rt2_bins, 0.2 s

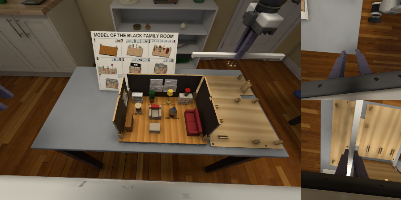R 625 -350 240, 1 0 -100, -100 0 -1, 15. L 330 410 286, 0 0 -100, -97 -23 0, 30. Base. Head 2 54. Camera 143 2 563, 59 2 -81, 3 -100 0

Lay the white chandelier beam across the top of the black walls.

0 114 151 142 128 128 128 233 128 128 128 128 128 128 195 128 128 128 128 128
